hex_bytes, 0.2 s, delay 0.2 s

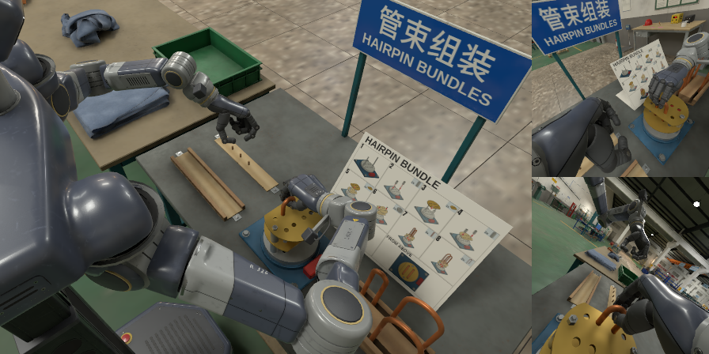R 61 745 568, -33 86 38, -52 -50 69, 3, tips 14 36 124, 21 55 126, 5 53 125, -12 52 121, -27 53 109. L -64 659 691, 13 90 -40, -95 0 -32, 11, tips 18 -29 106, 18 -65 108, 6 -43 74, -10 -40 66, -22 -39 60. Base. Camera 942, 0 76 66, 100 -1 0

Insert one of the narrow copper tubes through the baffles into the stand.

7F08236C47F87A08A79A480C7FE80380081D7FF8008218068008008008008008007FD8017FF800800800E39800800800800800800800800800800800800800800800800800800
